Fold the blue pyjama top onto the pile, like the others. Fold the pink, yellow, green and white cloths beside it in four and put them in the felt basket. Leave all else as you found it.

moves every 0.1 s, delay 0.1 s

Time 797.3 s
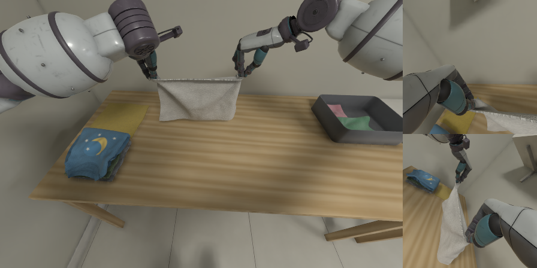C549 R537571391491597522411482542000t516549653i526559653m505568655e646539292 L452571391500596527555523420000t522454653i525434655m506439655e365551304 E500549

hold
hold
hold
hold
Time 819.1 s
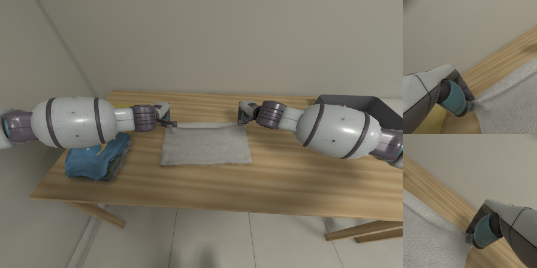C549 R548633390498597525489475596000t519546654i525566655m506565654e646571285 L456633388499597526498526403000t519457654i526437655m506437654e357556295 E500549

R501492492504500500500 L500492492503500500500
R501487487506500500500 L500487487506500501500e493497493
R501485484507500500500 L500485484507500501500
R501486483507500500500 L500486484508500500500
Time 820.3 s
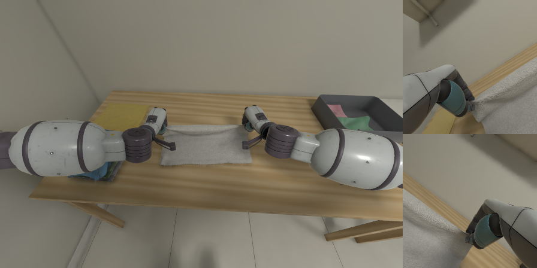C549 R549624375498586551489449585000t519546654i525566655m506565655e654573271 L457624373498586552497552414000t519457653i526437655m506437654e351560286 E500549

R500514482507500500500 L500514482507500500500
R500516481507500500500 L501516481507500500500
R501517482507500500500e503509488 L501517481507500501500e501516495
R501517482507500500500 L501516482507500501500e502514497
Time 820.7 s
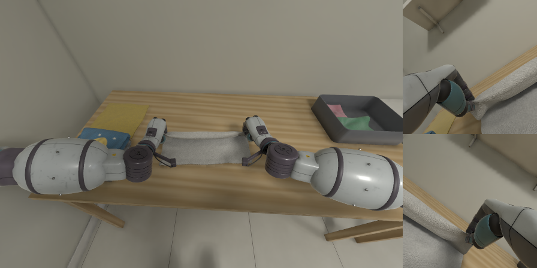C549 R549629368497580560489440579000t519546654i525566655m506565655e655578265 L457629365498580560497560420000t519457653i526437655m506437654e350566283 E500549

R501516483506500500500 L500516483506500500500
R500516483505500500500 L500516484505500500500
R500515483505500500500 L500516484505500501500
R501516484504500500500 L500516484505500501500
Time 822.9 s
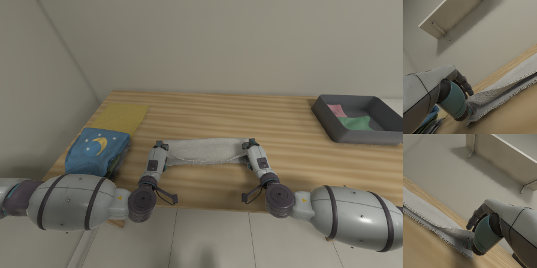C549 R549644350497571570490430570029t522533653i530583655m506582654e656586254 L458644348497571570496570429028t521466653i530417655m506419654e352580278 E500549

Rt500501500i500498500m500499500 Li500502500
R500499500e501497502 L500499500
Ri500499500e501497502
R500498500 L500498500
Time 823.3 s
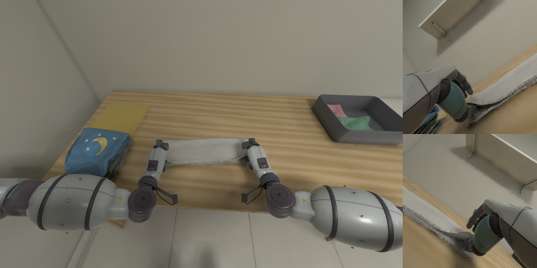C549 R549644350497571570490430570031t522533653i530584654m506583655e656586254 L458644348497571570496570429031t521468653i530416654m506416654e352580278 E500549

hold
R500498500 L500498499
R500498500
L501498500
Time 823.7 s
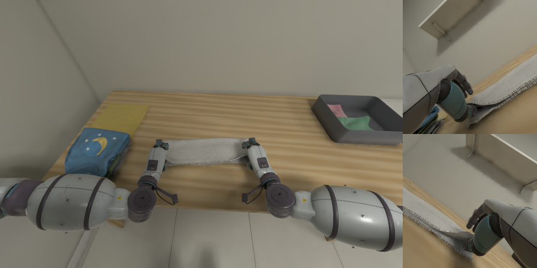C549 R549643350497571570490430570030t522533653i530583655m506583654e656585254 L458643347497571570496570429031t521468653i530417654m506416654e352580277 E500549

R500499499
L500499500
R500499500
hold
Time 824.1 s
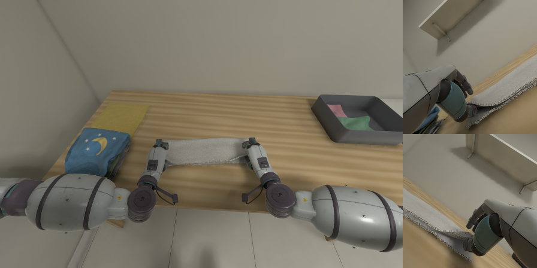C549 R549643350497571570490430570030t522533653i530583655m506583654e656585254 L458643347497571570496570429031t521468653i530417654m506416654e352580277 E500549

hold
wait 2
R501499490t500496500i500504500m500504500 L496499492t500505500i500495500m500496500
R502498480499500500500t500492500i500507500m500508500 L490498485499500500500t500507500i500493500m500493500e491493490
R504495475497500500500i500507500 L483496481497500500500e485486484
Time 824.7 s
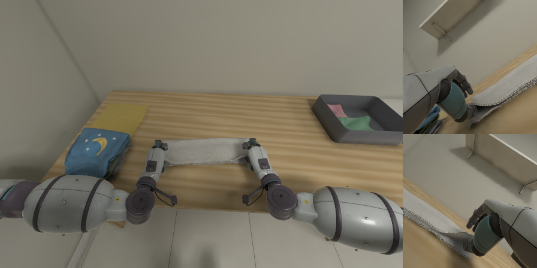C549 R550642347497571570490430571034t522531653i530585655m506585654e657585253 L457643345497571570496570429035t521470653i530414654m506414654e351580276 E500549

R505491478495500500500 L479493485496501500500e481481479
R507487489492502501500 L479489493493501500500e480477478
R508483501489503502500 L480484503491500500500e481473481
R509479507488503502500 L481479509491500499500e483469482
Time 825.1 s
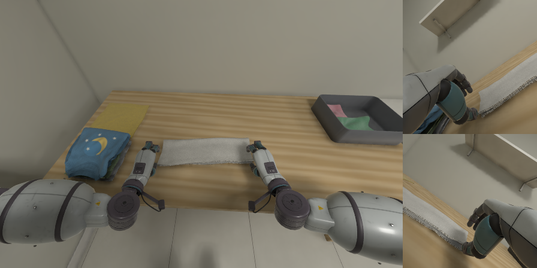C549 R552638340497577563492437577046t522525653i530591655m506591654e661579249 L449639341497576564496564424044t521474653i530410654m506409654e344572269 E500549

R508478508488503501500 L481477511491500499500
R506479507489500500500 L482477511492499500500
R504482506491496499500 L484478511493499499500
R502485506493492499500 L486480512494499499500
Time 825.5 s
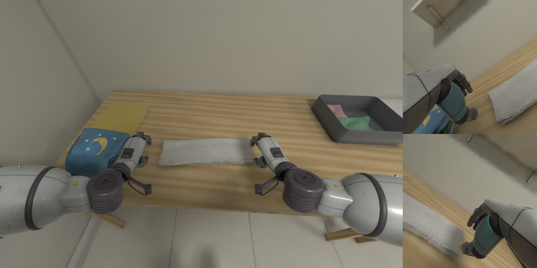C549 R555630343498587550493450586046t522525653i530591655m506591654e663571250 L441630345498584555497554416044t521474653i530410654m506409654e337561261 E500549

R502487507494490498500 L486481513495499499500
R502488508495489498500 L487481513495499499500
R502489508495489498500 L487481515496499499500
R501489508495489498500 L487481515496498499500
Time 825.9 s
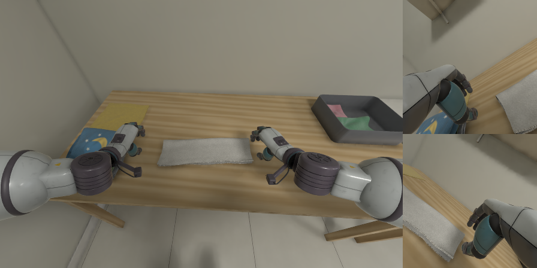C549 R556625345494591541479458588046t522525653i530591655m506591654e666562248 L435622350498588548499548412044t521474653i530410654m506409654e334553256 E500549

R501490509495489497500 L487482515495498499500
R501490509494488498500 L487482515495498499500e497487496
R501490509494488498500 L487482516496499499500e497486496
R500490509495489498500 L486483515496499499500
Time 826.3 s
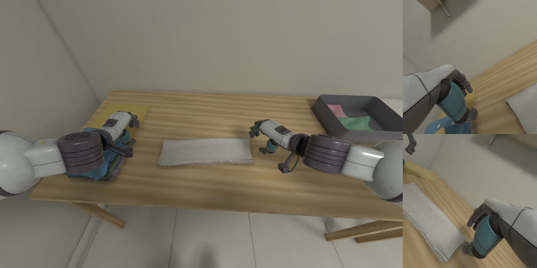C549 R556621348491594532462467586046t522525653i530591655m506591654e667556248 L429615356498591542502542409044t521474653i530410654m506409654e332548253 E500549

R500490510495489498500 L485484514496499499500
R500491509495489498500 L483485514496499499500
R499491509496489498500e499489509 L480484515496499500500
R498491509496488497500 L479483515496500500500
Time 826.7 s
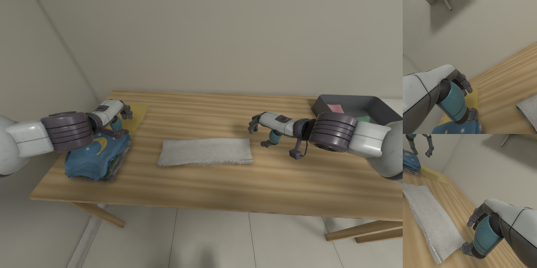C549 R556617352490597524447474581046t522525653i530591655m506591654e667553250 L422608362499593536504536407044t521474653i530410654m506409654e331543251 E500549

R499491510497488497500 L478484515497500500500
R498492511497488498500 L477485514497500500500
R498492511496488498500 L476485514496500500500
R498492510496488497500 L475485514496500499500
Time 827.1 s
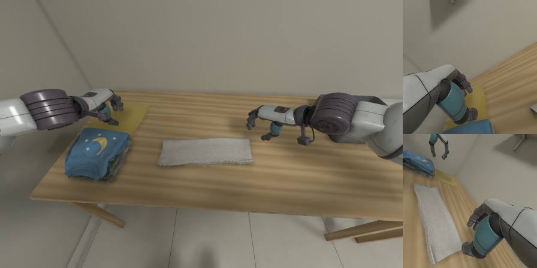C549 R555614356490598518432480571046t522525653i530591655m506591654e666549255 L413601368499595531503531405044t521474653i530410654m506409654e330541247 E500549

R497493510496489497500 L475488513497500499500
R497494509497491498500 L479490511498500500500
R498495506498493499500 L485492508498500500500
R500497503 L493496504
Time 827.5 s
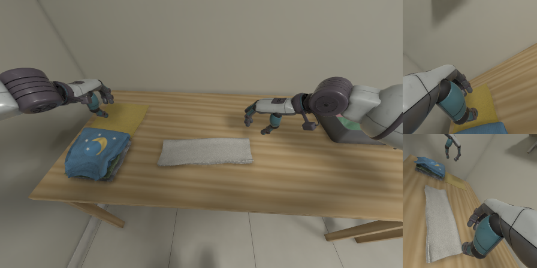C549 R554611359492599512422486561046t522525653i530591655m506591654e663548262 L403596373499596526503526404044t521474653i530410654m506409654e330539244 E500549

L498499501
R500500499500500500500
hold
R499501500
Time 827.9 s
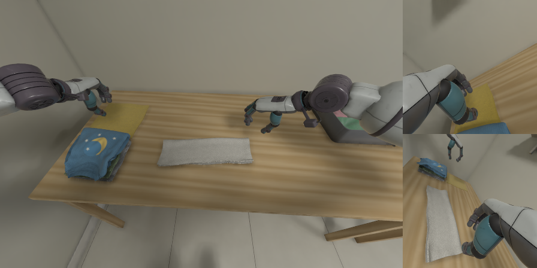C549 R554611360492599511421487559046t522525653i530591655m506591654e663548263 L402596374500597526503526403044t521474653i530410654m506409654e329539244 E500549

hold
R495500500500499500500
R486500499500497500500
R473501499499494499500
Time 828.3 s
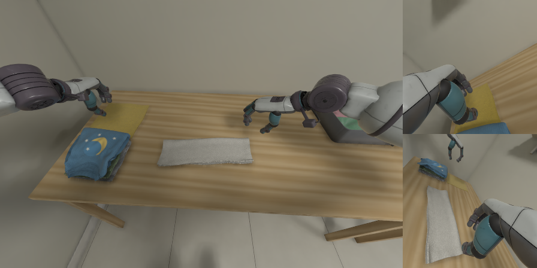C549 R552611360492599511420487558046t522525653i530591655m506591654e663548264 L402596374500597526503526403044t521474653i530410654m506409654e329539244 E500549

R461503498499492499500e485504531
R454504498498491499500
R453505498498491499500
R454505498499490500500
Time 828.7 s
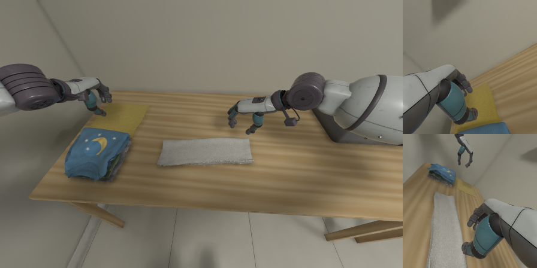C549 R536612358492599508413489549046t522525653i530591655m506591654e657550275 L402596374500597526504526403044t521474653i530410654m506409654e330539244 E500549

R455506498499490500500e476507535
R455507498499491499500e473506536
R454508499499491499500e472507535
R455510498499490499500e470508534
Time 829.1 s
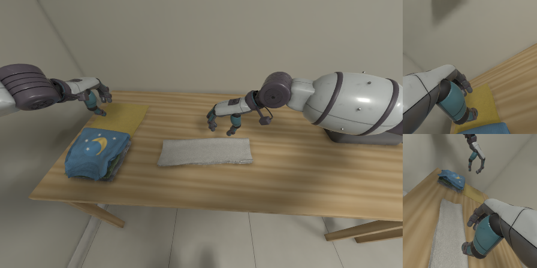C549 R516615357492600505407491536046t522525653i530591655m506591654e646554291 L402596374499597526503526403044t521474653i530410654m506409654e329539245 E500549

R455509498499490498500e467508534
R454509499499491498500e464507534
R453511499499492497500e461507534
R453514498499492496500e458507533
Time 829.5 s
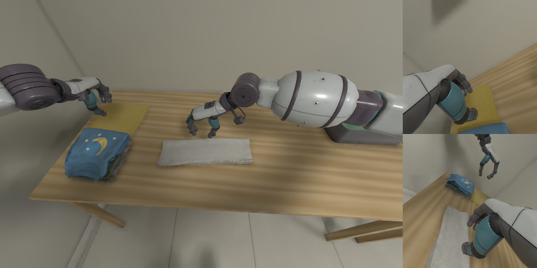C549 R497619357495600502403494523046t522525653i530591655m506591654e632557306 L402596374500597526504526403044t521474653i530410654m506409654e330539244 E500549

R452516498500491496500e456507531
R453516499500491497500e455508528
R455518499500491497500e454509525
R457521499499491496500e453509523
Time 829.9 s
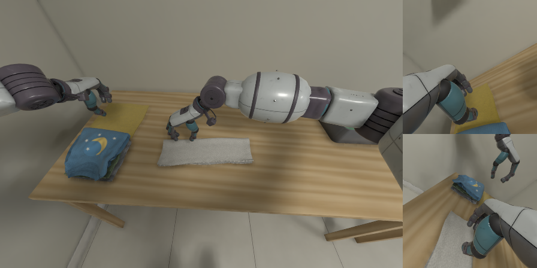C549 R477626356500600501400500510046t522525653i530591655m506591654e613560319 L402596374500597526504526403044t521474653i530410654m506409654e330539244 E500549

R460522499499492496500e455510519
R463525499500493497500e459512515
R468527499501494497500e462512511
R475528498500495497500e469513507
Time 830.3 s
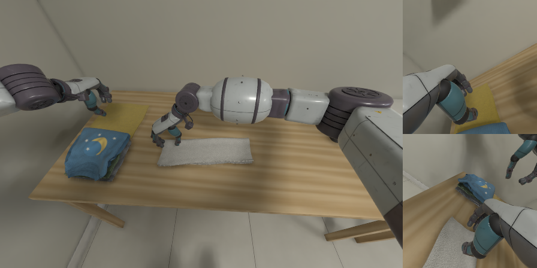C549 R461636355506600500400506498046t522525653i530591655m506591654e593564327 L402596374500597526504526403044t521474653i530410654m506409654e330539244 E500549

R483524499e479511504
R491518499e489509501
R497508500501501500500e496504500
hold
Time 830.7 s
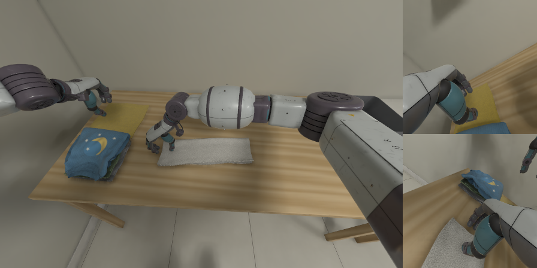C549 R455645355509600500401508495046t522525653i530591655m506591654e583569329 L402596374500597526504526403044t521474653i530410654m506409654e330539244 E500549

hold
hold
hold
R500501500
R500503500
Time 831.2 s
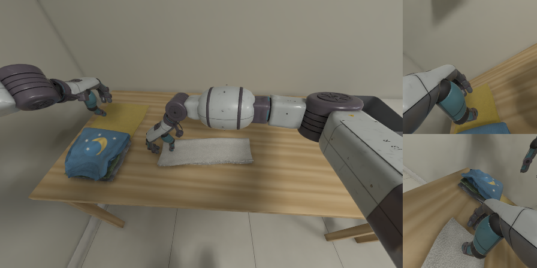C549 R454645355509600500400509495046t522525653i530591655m506591654e583570329 L402596374500597526503526403044t521474653i530410654m506409654e330539244 E500549

R500505500
R500505500
R500506500
R500506500
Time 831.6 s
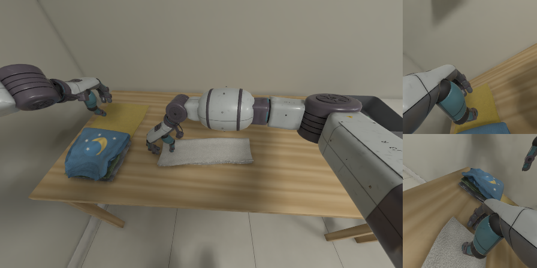C549 R454647355508600500400508495046t522525653i530591655m506591654e583571329 L402596374500597526503526403044t521474653i530410654m506409654e330539244 E500549

R500505500
R500503500
hold
hold
R501503500t500505500i500497500m500496500
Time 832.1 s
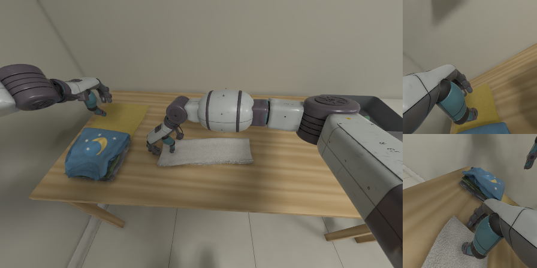C549 R454649355508600500400508495046t521524653i530591654m506591654e582572329 L402596374500597526503526403044t521474653i530410654m506409654e330539245 E500549

R502504500t500506500i500495500m500495500
R503505500m500495500
R504505500t500505500i500495500m500495500
R504505501i500495500m500495500
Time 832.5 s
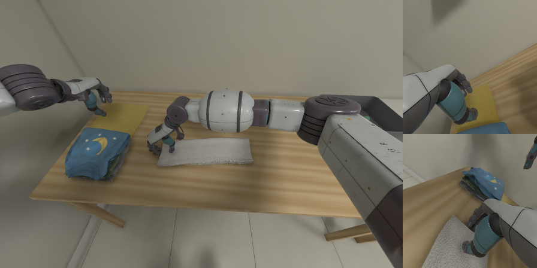C549 R455649355508600500400508495039t521528653i530588655m506586654e583572329 L402596374500597526503526403044t521474653i530410654m506409654e330539245 E500549

R504504501t500504500i500495500m500495500
R504505500t500504500i500494500m500495500
R504504500t500504500i500494500m500495500
R504504500t500504500i500494500m500495500
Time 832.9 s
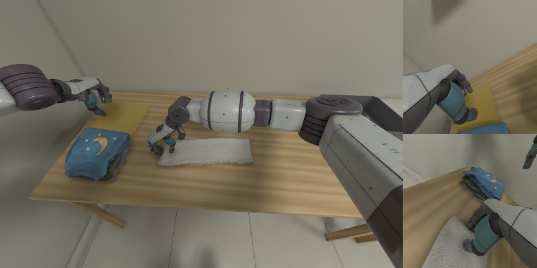C549 R456649355508600500400508495029t521532653i530584655m506580655e584572329 L402596374500597526503526403044t521474653i530410654m506409654e330539245 E500549

R504504501t500504500i500494500m500495500
R504504501t500504500i500494500m500495500
R504504501t500504500i500494500m500495500
R504504500t500504500i500493500m500495500
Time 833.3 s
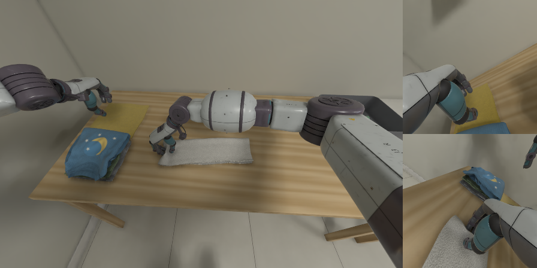C549 R457649355508600500400508495018t522537653i530577655m506574655e585572328 L402596374500597526503526403044t521474653i530410654m506409654e330539245 E500549

R504504501t500504500i500493500m500495500
R504504501t500504500i500493499m500494500
R504504501t500504500i500492499m500494500
R504504501t500505500i500492499m500494499
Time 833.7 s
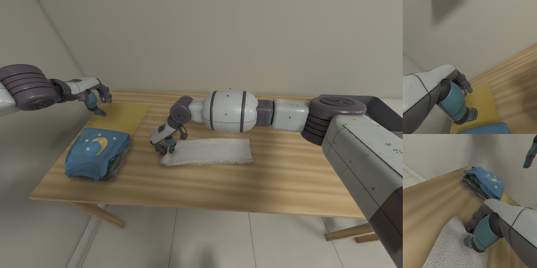C549 R458649355508600501400508495009t521541653i530571655m506569655e586572328 L402596374500597526503526403044t521474653i530410654m506409654e330539245 E500549

R504505501t500501500i500497499m500493499
Rt500506498i500493497m500496498
Rt501518495i499486495m501492497
Rt503528490i499479492m501490494
